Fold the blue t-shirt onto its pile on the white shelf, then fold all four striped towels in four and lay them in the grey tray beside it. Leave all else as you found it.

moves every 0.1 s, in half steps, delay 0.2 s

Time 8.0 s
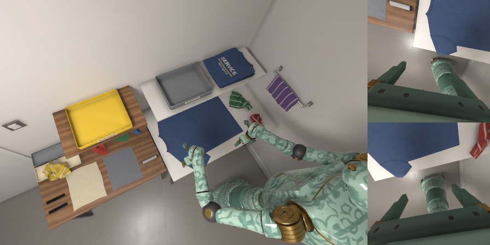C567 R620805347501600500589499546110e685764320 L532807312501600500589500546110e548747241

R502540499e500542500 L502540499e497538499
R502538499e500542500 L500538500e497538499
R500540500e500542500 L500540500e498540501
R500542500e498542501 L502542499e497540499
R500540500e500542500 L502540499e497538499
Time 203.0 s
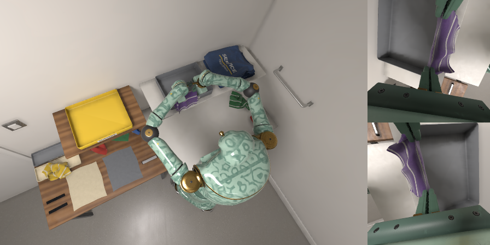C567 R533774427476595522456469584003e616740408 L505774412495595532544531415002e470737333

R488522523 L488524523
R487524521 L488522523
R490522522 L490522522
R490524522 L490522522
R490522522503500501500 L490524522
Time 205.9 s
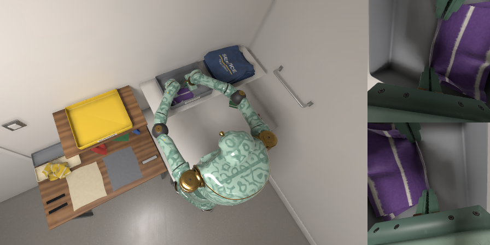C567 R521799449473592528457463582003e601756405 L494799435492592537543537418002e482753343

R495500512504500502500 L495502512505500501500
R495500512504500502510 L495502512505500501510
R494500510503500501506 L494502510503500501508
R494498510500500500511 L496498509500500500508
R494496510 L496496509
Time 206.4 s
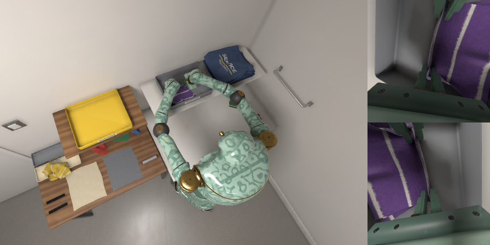C567 R520799453472591531458459581013e600756404 L492799438491591541542541419012e484754344

R495496507500500500510 L496492509500500500520
R497492506 L495492507
R497490506 L497490506
R498484504503500501500 L498484504503498501500
R498478501504500502503 L499476503504500502503
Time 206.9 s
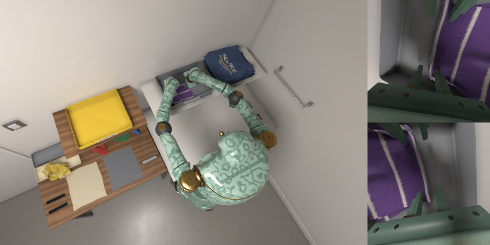C567 R519797455472591531458460581030e597755403 L491798440491591540542540419030e487753346

R498472501 L498470501
R499466503 L499466503503500501500
R499464503503500501500 L499464503
R498462501503500501503 L500462500501500502503
R500462500503500501500 L500462500501500502500
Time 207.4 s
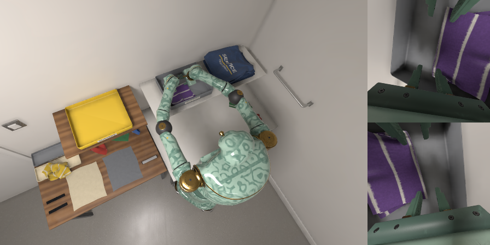C567 R518790456471590532458458580033e596752403 L491790442490590542542543420033e487750346

R502462496500500500500 L501464497
R508464493497500499500 L501464490497500499500
R512466488495500499500 L502466483496500498500
R520466483494500497500 L502466476494500497500
R529466478494500497503 L502464464494500497503
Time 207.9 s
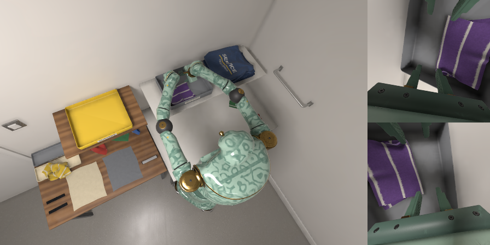C567 R519781455471590532458458580036e596747402 L491781440490590542542542419036e488745346

R534464475495500496500 L503464457494500497500
R537462472494500497503 L504464451494500497500e463476476
R539464468493500495500 L505464449494500497500
R532472475 L502472460494500497500
R515486486 L501486478
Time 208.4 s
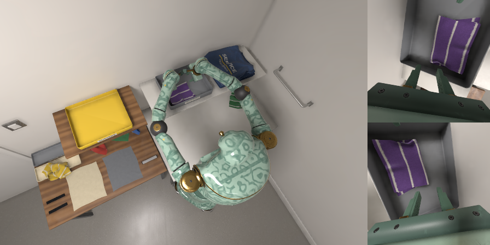C567 R527771449474593527457464583040e603743405 L491771430492593537543537417039e481740342

R504498495497500499500
hold
hold
B499499500
B496496500
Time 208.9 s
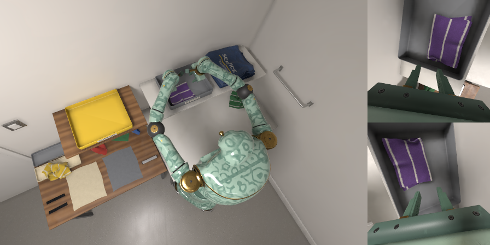C567 R530769447475593525456466583040e607741406 L491769427493594535544534417039e478738339

B491491500
B485486500
B481481500
B477477500
B473473500
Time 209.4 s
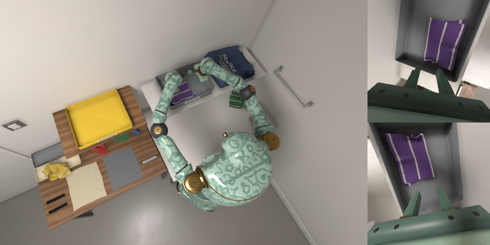C567 R536769445475594525456466583040e611741404 L497769425494594535544534417039e483738338

B470470501
B467467501
B465466500
B463464500
R502498499 B463463500
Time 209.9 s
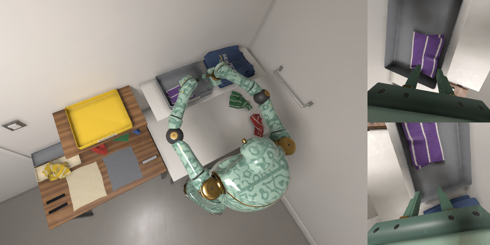C567 R557769438475594525456466583040e631741398 L519769418494594535544534417039e503738331

B464463500
B465464500
B466466500
B467468501
B470471501
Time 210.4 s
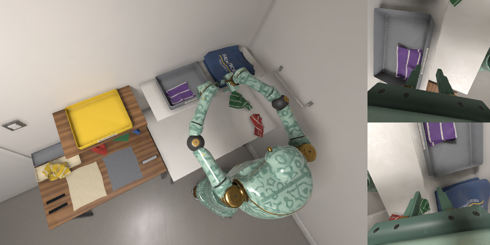C567 R584769430475593525456466583040e658741390 L546769409493594535544534417039e529738323

B474475500
B478478500
B483482500
B487487500
B492492500
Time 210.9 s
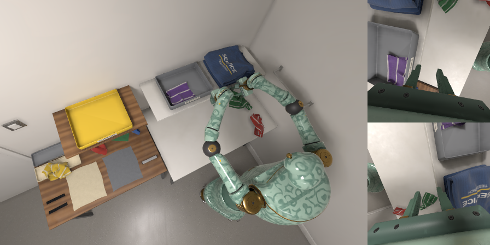C567 R603769423475593525456466583040e678741383 L565768403493593535544534417039e549738316

hold
hold
hold
hold
hold
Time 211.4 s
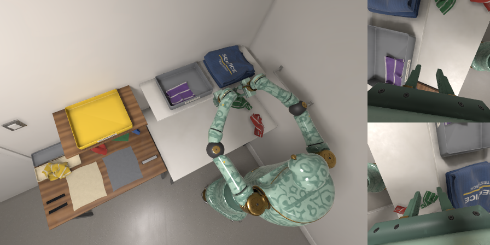C567 R606769422475593525456466583040e683741382 L568769402493594535544534417039e555738314

hold
hold
hold
R500502500 L500502500
R502512499e499516503 L502512499e498520504
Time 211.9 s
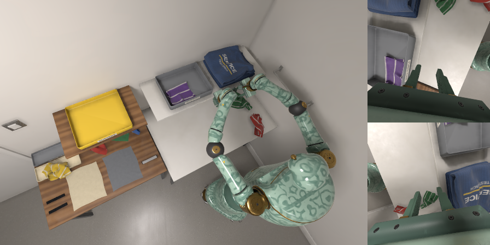C567 R607769422475593525456466583040e683741382 L568769402493594535544534417039e555738315

R502526499e496536505 L502526499e496540505
R500540500e498546508 L498540501e494550506
R498548501e501550509 L497548502e493554504
R500546500e501548509 L499546498e493552504
R500534500e500536507 L502532499e493538504
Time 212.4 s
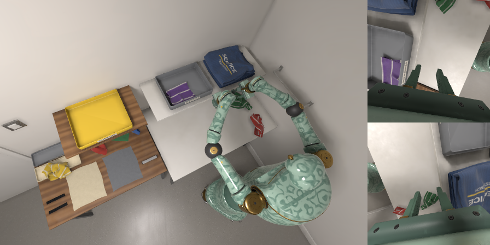C567 R606776422475594525456466583040e683747382 L568776402494594535544534417039e554745315

R502534499e501538509 L501534497e493540504
R501540497e501544509 L499540498e491546505
R499536498e501540509 L500538500e493542504
R500530500e500534507 L500532500e494534506
R502530499e501532509 L501530497e493534504
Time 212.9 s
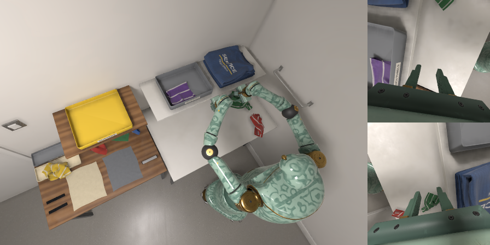C567 R606787422475594525456466583040e684760385 L568787402494594535544534417039e552758316

R502532499e501534509 L501530497e491536505
R502536499e502538511 L502534499e491538505
R500534500e502538511 L500536500e491538505
R501534497e502536511 L500534500e491538505
R501532497e502534511 L501532497e491536505
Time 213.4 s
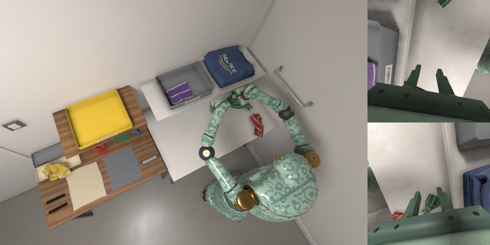C567 R606796422475594525456466583040e684769387 L568796402494594535544534417039e550768317

R501532497e502534511 L501532497e489534504
R502532499e503534512 L501532497e489536504
R502524499e503528512 L502526499e490530506
R501512497 L503510498e493516504
R502500496 L502500496
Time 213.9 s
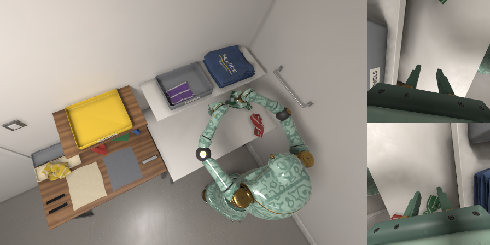C567 R606806422475593525456466583040e685779390 L568806402494594535544534417039e547778319

hold
hold
hold
hold
R499496498e501494497 L499496498e502496499
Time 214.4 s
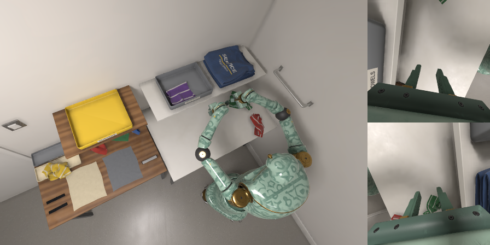C567 R607806422475593525456466583040e685781391 L568806401494594535544534417039e546780319

R501484497e501482495 L501484497e502484496
R502470496e502468492 L502470496e506470494
R502460496e500460488 L502460496501500502500e509462495
R501448497e497452488 L502450499e513454495
R501456497e497458488 L502454499e511460496
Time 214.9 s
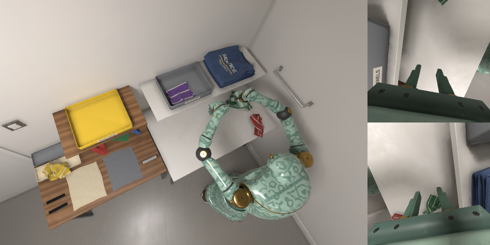C567 R607801422475593525456466583040e686777390 L568801401493594535544534417039e546776318

R500464500e498464489 L502462499e510466494
R500462500e498462489 L500462500e511462496
R500460500e498462489 L500460500e511460496
R501464497e499466491 L501464497e509466495
R501468497e499470491 L502468499e507470496
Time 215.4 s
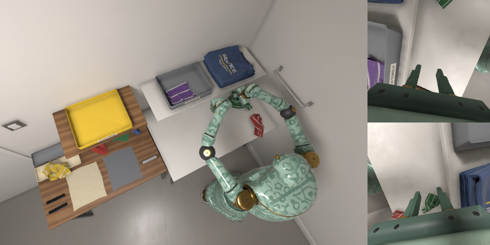C567 R607790422475593525456466583040e685766387 L568790401493593535544534417039e550765317

R500470500e498470492 L500470500e510470497
R500460500e498462489 L500460500e511462498
R500460500e497464490 L501460497e510464497
R501462497e498464492 L501462497e510464497
R500464500e498464492 L500464500e511464498
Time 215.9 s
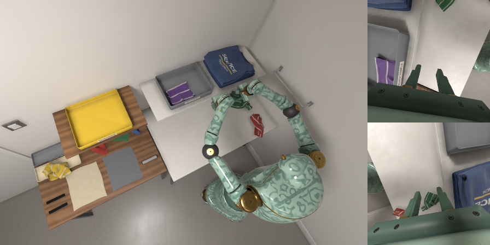C567 R607780422475593525456466583040e684756384 L568780401493593535544534417039e552755317

R500460500e497462490 L501460502e511462498
R500460500e497462490 L500460500e511462498
R502468499e499466494 L499468498e508468498
R500480500 L500480500
hold
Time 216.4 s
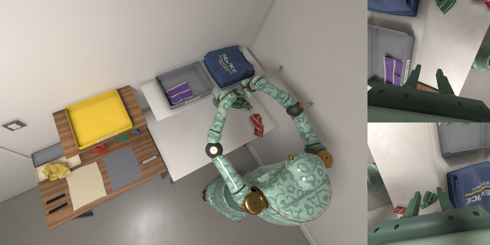C567 R607770422475594525456466583040e683746382 L568770401493593535544534417039e555745316

L500502500499500498500
R500498500
hold
hold
R521530492503502501500
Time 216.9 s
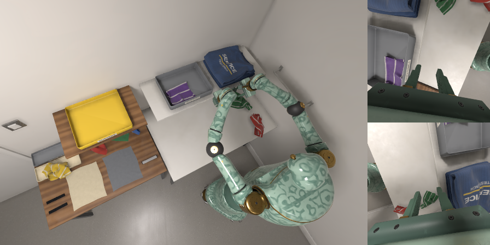C567 R606769422475594525456466583040e682743382 L568769402494594535544534417039e556743316

R540562488504506500500 L500498500
R550576487507508500500
R549574485507508500500
R548574483506506499500
R548572483504506500500
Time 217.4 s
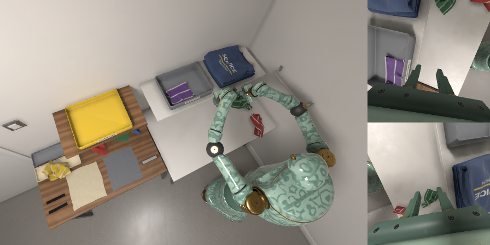C567 R615782420476592530460462583040e692751385 L568769402494594535544534417039e556743316

R548572483504506500500
R548572483506506499500
R550570482506508499500
R549570481506508499500
R549570481507506500500
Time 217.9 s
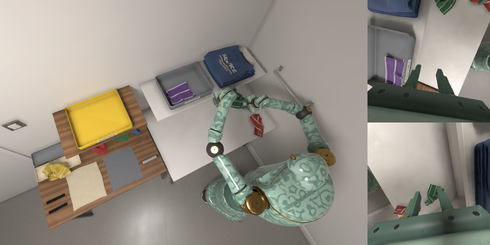C567 R628802415478590537465457583040e708763385 L568769402494594535544534417039e556743316

R549568481507506500500
R552568481504508500500
R549566481504508500500
R549564481507506500500
R551566480507506500500
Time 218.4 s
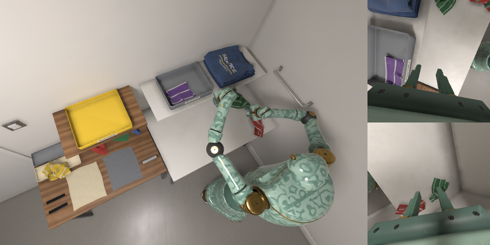C567 R641821410481588544470452583040e722773381 L568769402494594535544534417039e556743316

R550566478506508499500
R548562479506506499500
R550562478506506499500
R552562479507508500500
R552562479508508502500
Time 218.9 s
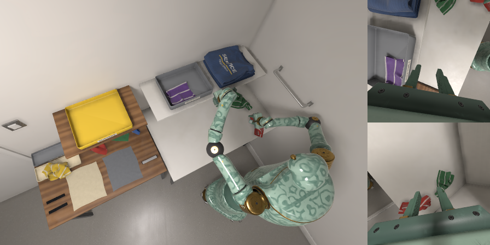C567 R654838405484585550475447581040e733781375 L568769402494594535544534417039e556743316

R553562476511506503500
R558562473513506502500
R562562471513508502500
R566562471513508502500
R568562470513506502500
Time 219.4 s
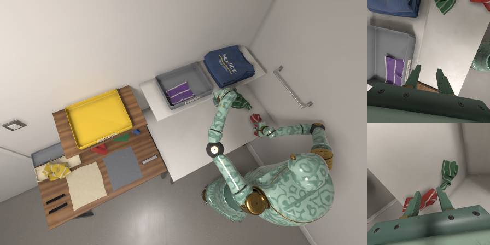C567 R669855398486579559481439577040e744786366 L568769402494594535544534417039e556743316

R567562468513506502500
R567562468513508502500
R563558470513508502500
R561556469513508502500
R555554470513506502500e504520475
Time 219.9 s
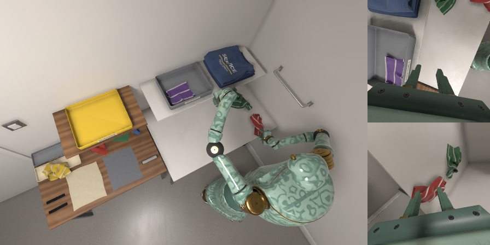C567 R687873390489572569488430571040e752791357 L568769402494594535544534417039e556743316

R551552473513506502500
R543548479513508502500
R537544481513508502500
R528538484513506502500
R518534487512506500500
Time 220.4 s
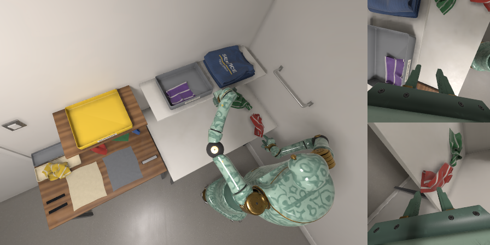C567 R701887383492563578494422562040e753798349 L568769402494594535544534417039e556743316

R509532492510506501500
R506526494507504500500
R502522496507504500500
R501518497507502500500
R499510498
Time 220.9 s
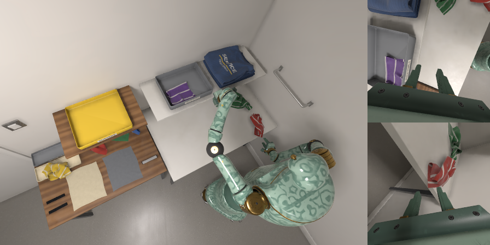C567 R705895381495555583497416555040e749806343 L568769402494594535544534417039e556743316

hold
hold
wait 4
R499500503
hold
hold
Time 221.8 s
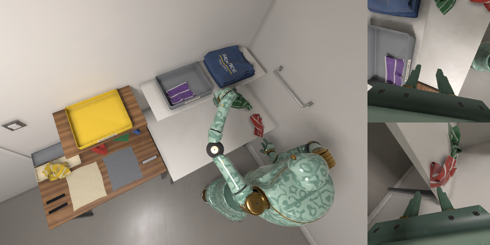C567 R705897381496553585497415553040e747809341 L568769402494594535544534417039e556743316

hold
R500508507500502500496
R500518516500502500493
R501518522500500500500
R500512523500500500497
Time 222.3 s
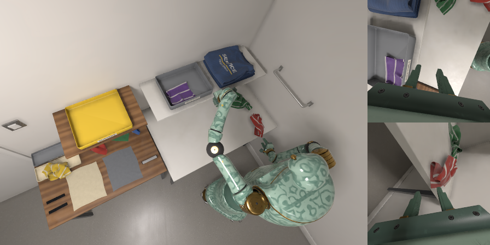C567 R704899382496553585498415553033e746809341 L568769401494594535544534417039e556743316

R501506525e487498514
R500502528
R499500531
R498500532
R499500526
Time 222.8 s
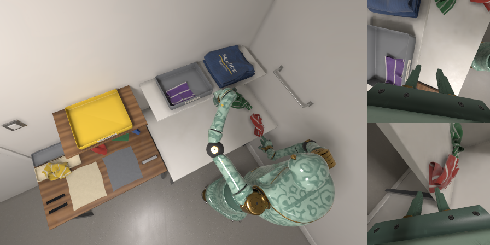C567 R704901389496553585498415553030e742810344 L568769402494594535544534417039e556743316

R500500516500498500497
R500500507
hold
hold
R500498500500502500493
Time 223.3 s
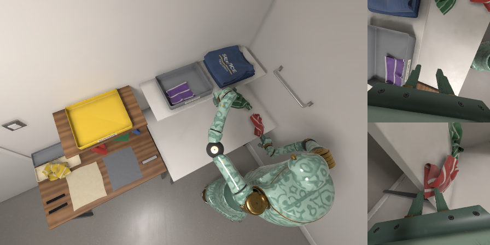C567 R704902394496553585497415552027e741809346 L568769402494594535544534417039e556743316

hold
hold
hold
R499500498500498500493
hold
R502498499500500500496
